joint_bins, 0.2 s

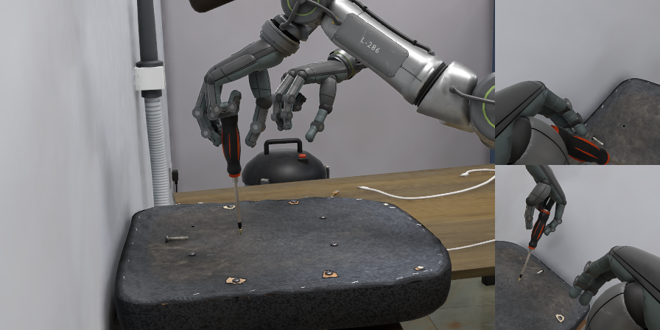R joints 48 12 81 48 -67 -18, 829 -82 374, 27 41 -87, 70 54 47, 44, tips 18 24 148, 28 86 149, 8 86 149, -12 48 79, -26 47 71. L joints 67 12 61 10 -84 8, 905 180 413, 8 3 -100, -99 8 -7, 35, tips 18 -30 148, 28 -82 150, 8 -82 149, -12 -49 74, -26 -47 69. Torso joints 480. Camera 677 1450 672, 16 -96 -23, -99 -15 -4

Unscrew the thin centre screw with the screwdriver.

128 128 128 128 128 128 99 128 128 128 128 128 128 128 128 128 128 128 128 128 128 128 135 137 105 173 139 68 77 128 128 128 128 128 128 128 128 128 128 128 128 128 128 129 128
